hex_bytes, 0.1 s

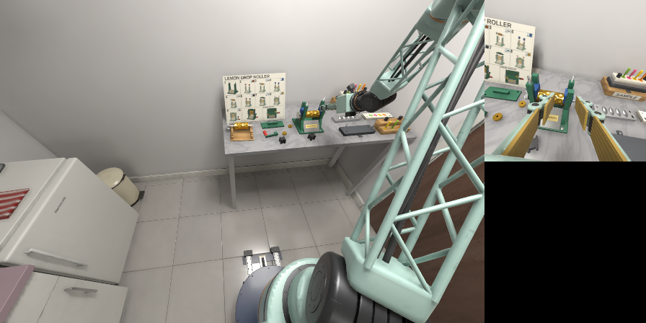R 509 557 894, -8 61 79, 99 -4 14, 56. Base. Camera 742, 0 76 65, 100 0 0

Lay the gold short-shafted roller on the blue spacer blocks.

7F06F28007FF79B745AF3800800800
